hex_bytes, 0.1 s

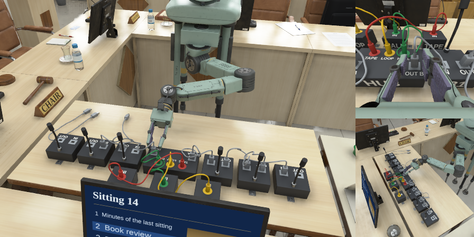R -77 747 844, -19 31 -93, -98 -2 19, 32. Base. Camera 827, 1 60 80, 100 -1 0

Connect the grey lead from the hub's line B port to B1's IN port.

81281E7218067B4813BBF800800800
